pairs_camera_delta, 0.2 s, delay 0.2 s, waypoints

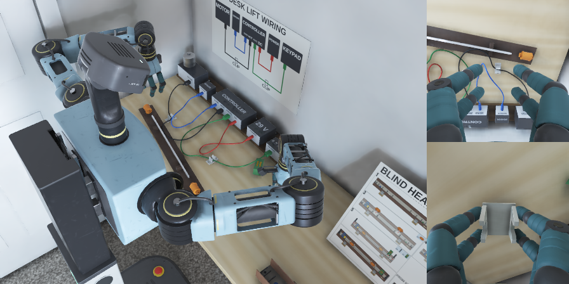R 227 162 1361, 0 69 72, -11 -72 69, 39, tips 19 -26 131, 19 29 131, -19 28 131, -19 -27 131. L -223 -199 1505, 0 69 72, -61 -57 55, 40, tips 19 28 131, 19 -28 131, -19 -28 131, -19 28 131. Base. Camera 1142, 0 -69 -72

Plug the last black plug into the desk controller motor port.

R: position x=+2 y=+22 z=-7 rotation rx=-0.5 ry=-22.9 rz=-23.9 grip=-15 thumb thumb_x=+0 thumb_y=+11 thumb_z=-3 index index_x=+0 index_y=-18 index_z=-5 middle middle_x=+0 middle_y=-17 middle_z=-5 ring ring_x=+0 ring_y=+16 ring_z=-5 | L: position x=+0 y=+0 z=+0 index index_x=+0 index_y=+0 index_z=+0 middle middle_x=+0 middle_y=-1 middle_z=+0 ring ring_x=+0 ring_y=+0 ring_z=+0 | base forward=+0 left=+0 turn_left=+0.0
